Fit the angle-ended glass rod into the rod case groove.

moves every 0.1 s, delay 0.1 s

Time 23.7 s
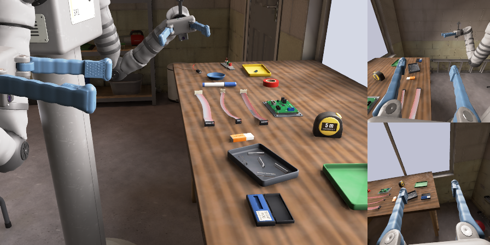C524 R473535360599514506507499400124e401587411 L499543506508507401402517493124e429588588

hold
R505502504499498501500
R512505510497494503500
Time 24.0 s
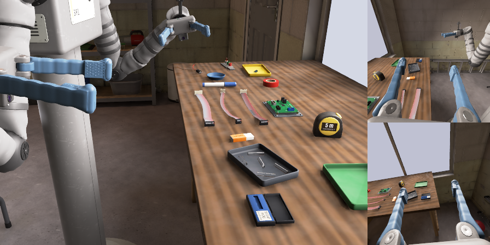C524 R474535360599515507507499400124e401587411 L499543506508507401402517493124e429588588

R520508518494489505500
R527511525492485507500
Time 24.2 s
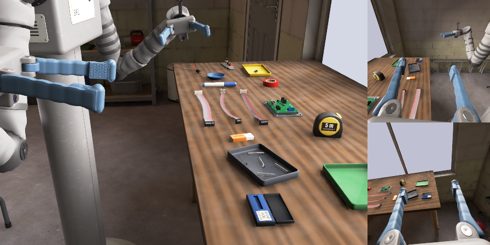C524 R477536363598517512513496401124e400587409 L499543506508507401402517493124e429588588

R532514529490483508500e496492481
R533516530490482509489e498490477
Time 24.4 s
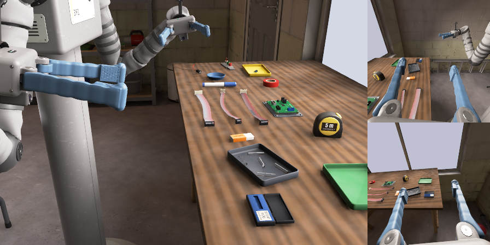C524 R482538368595523521523491403124e399585406 L499543506508507401402517493124e429588588

R533517530490481509500e500488475
R533518530490481509487e502487473
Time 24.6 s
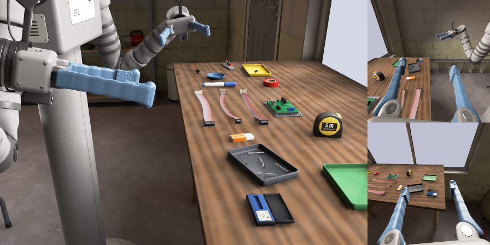C524 R488541373591530530535487407113e399584402 L499543506508507401402517493124e429588588

R533518531490481509500e505485472
R532519530490482509487e508484471
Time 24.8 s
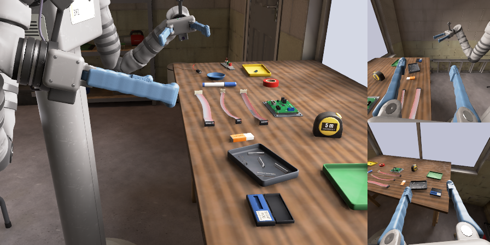C524 R494545379585536538546483413100e400581397 L499543506508507401402517493124e429588588

R532519529489482509500e512482470
R532520529489482509487e516481470
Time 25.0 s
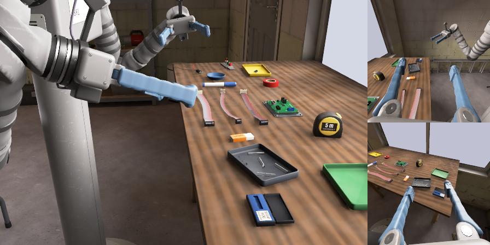C524 R500548384578544545557481420087e402578392 L499543506508507401402517493124e429588588

R532520529490481509500e520479470
R531521528490481509487e524477471
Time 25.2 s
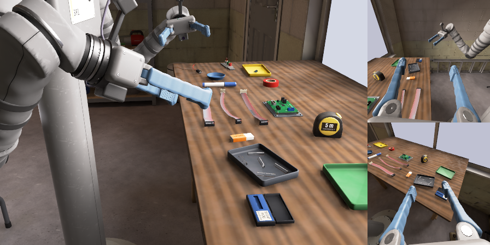C524 R505552390570551550567479428074e405574386 L499543506508507401402517493124e429588588

R531522527490482509500
R530523527490482508487
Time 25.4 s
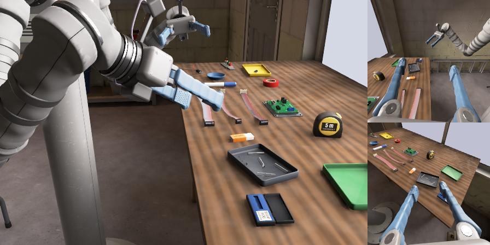C524 R511556395561558555576479438061e410570381 L499543506508507401402517493124e429588588

R530523527490482508500
R530524527490482508487
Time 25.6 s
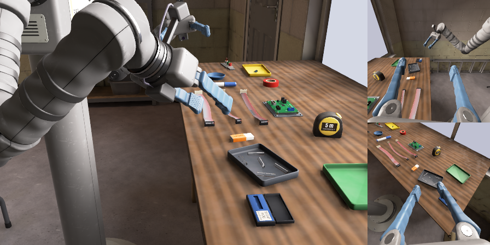C524 R516560400551564557583480448048e416566377 L499543506508507401402517493124e429588588

R530524526489482509500e543474485
R529525525489482509491e547475491
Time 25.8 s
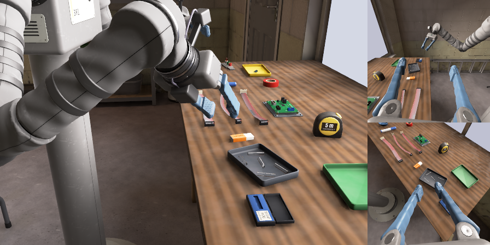C524 R521564404541570558589481459035e423561374 L499543506508507401402517493124e429588588

R529526524490482508500e549476496
R528527524490482508500e550477501
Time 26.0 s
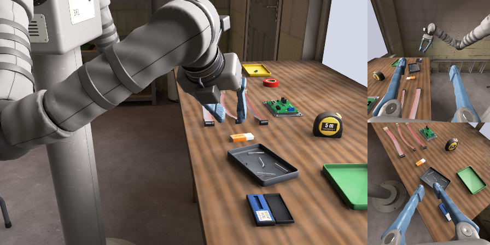C524 R526569409530576557594484471026e432556373 L499543506508507401402517493124e429588588

R527529523490482508500e551478507
R527530523489482508500e552479512
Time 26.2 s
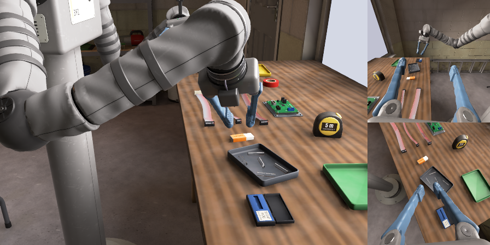C524 R531574413520581556598488483026e441553374 L499543506508507401402517493124e429588588

R525532521489481508500e552480517
R524533520489481508500
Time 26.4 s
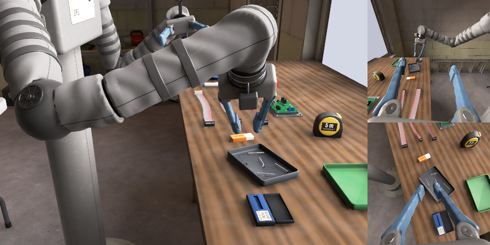C524 R536580417509585552600492495026e450549377 L499543506508507401402517493124e429588588

R522534518491484507500
R520535517493489505500e535487521
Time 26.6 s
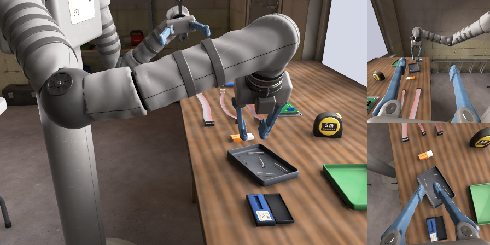C524 R540586421499588547600497507026e459546381 L499543506508507401402517493124e429588588

R517533513496494503500
R512528510
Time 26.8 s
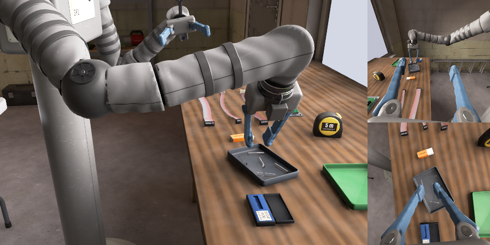C524 R543592423494589545599500512026e464544385 L499543506508507401402517493124e429588588

R508519506
R504510503
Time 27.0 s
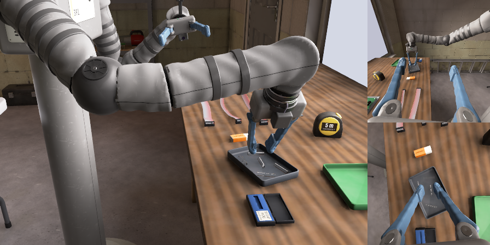C524 R544596425494589544599501512026e466545387 L499543506508507401402517493124e429588588

hold
hold
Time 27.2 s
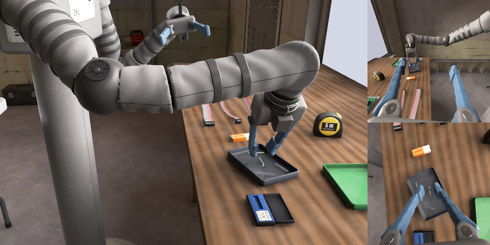C524 R545597425494590544599501512026e466545387 L499543506508507401402517493124e429588588

hold
R500500500499500499485
R500502500499501499500
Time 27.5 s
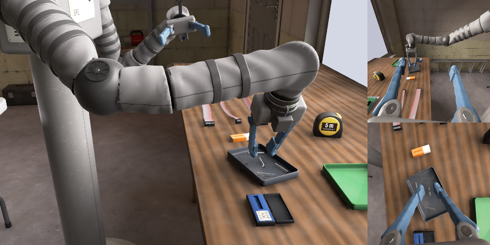C524 R545597425494590544599500512026e465545387 L499543506508507401402517493124e429588588

R500505500
R500507500500502500500
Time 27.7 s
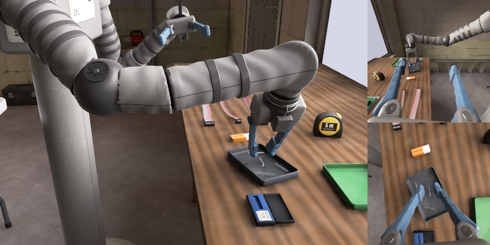C524 R545597425495590543599500512016e465546387 L499543506508507401402517493124e429588588

R499507500
R499507500
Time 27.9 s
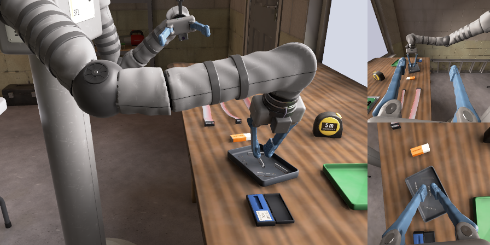C524 R545599425496590543599500511011e465546387 L499543506508507401402517493124e429588588

R500507500
R500507500
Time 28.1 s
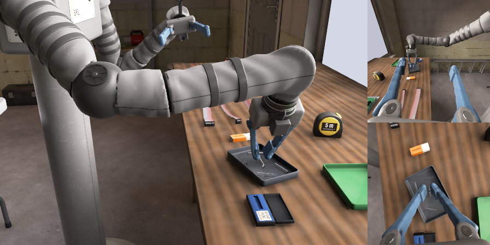C524 R544600425496590544599500510011e464547388 L499543506508507401402517493124e429588588

R500507500
R500507500
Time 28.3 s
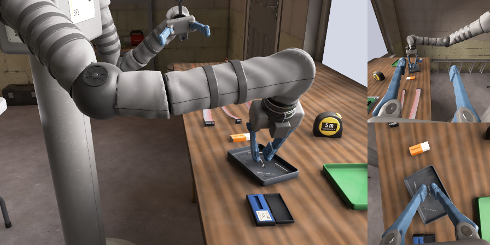C524 R545601425496590544599500510011e464547388 L499543506508507401402517493124e429588588

R500507500
R500507500
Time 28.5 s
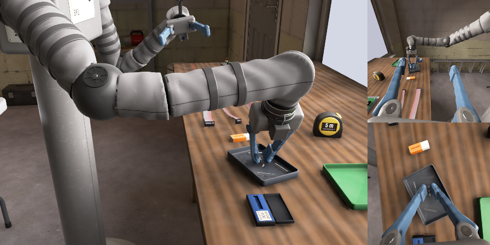C524 R545602425496590544599500510011e464548388 L499543506508507401402517493124e429588588

R500500500
hold
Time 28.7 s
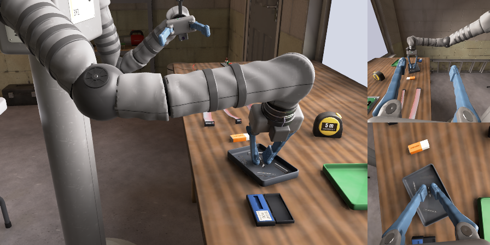C524 R545603425496590544599500510011e464548388 L499543506508507401402517493124e429588588

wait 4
R500501500
R500501500500500499496
hold
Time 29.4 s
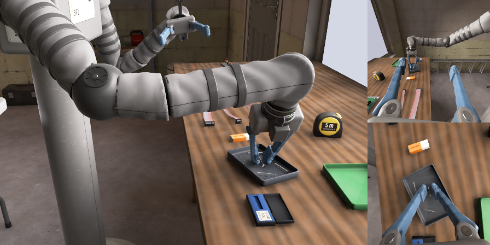C524 R545603425496590543599500510011e464548388 L499543506508507401402517493124e429588588

hold
hold
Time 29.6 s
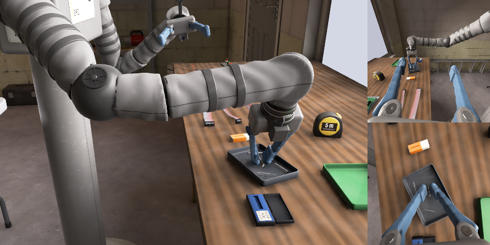C524 R545603425496590543599499510007e464548388 L499543506508507401402517493124e429588588

hold
R500501500
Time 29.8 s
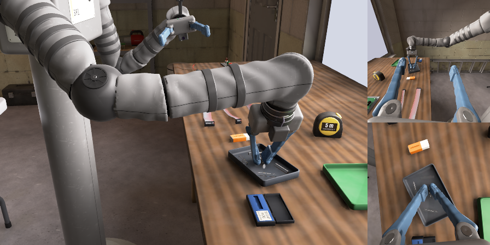C524 R545603425497590543599499510006e464548388 L499543506508507401402517493124e429588588

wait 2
R500496500
R500491499
R499482495501500501500
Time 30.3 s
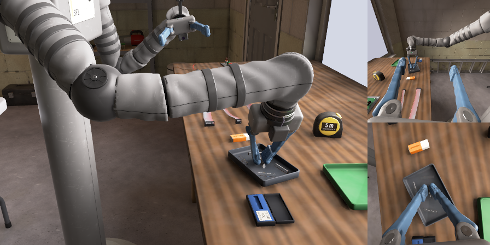C524 R545602425497590543599499510006e464547387 L499543506508507401402517493124e429588588

R497476488502501501500
R493474474505501501500
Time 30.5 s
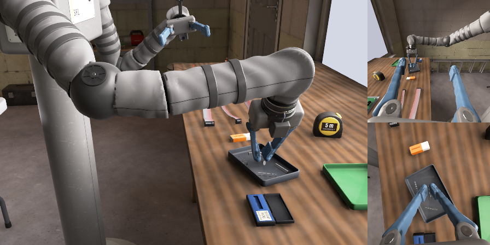C524 R544598423496590544600500510006e464545386 L499543506508507401402517493124e429588588

R489477461507501501500
R486484451508501501500e487487479
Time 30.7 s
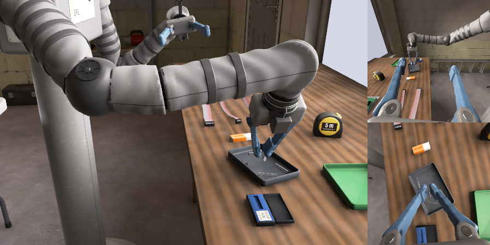C524 R543593417496588547600500509006e462543382 L499543506508507401402517493124e429588588

R486491448508501501500e488488482
R485500447508501501500e491489486
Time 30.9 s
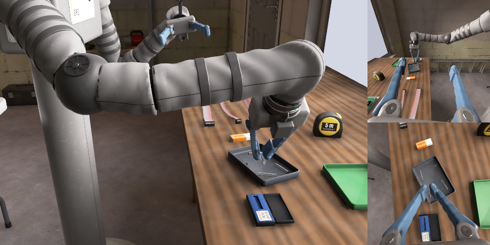C524 R540591408496585552600500508006e460541379 L499543506508507401402517493124e429588588

R486507448508501501500
R487513455506501501500
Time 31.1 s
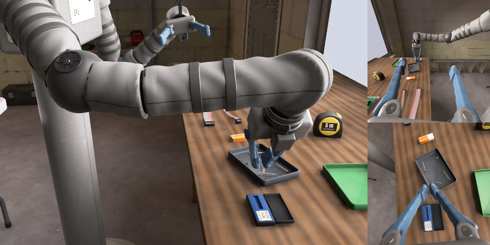C524 R538592398496583556600500508006e459539376 L499543506508507401402517493124e429588588

R490516464504501501500
R493516476
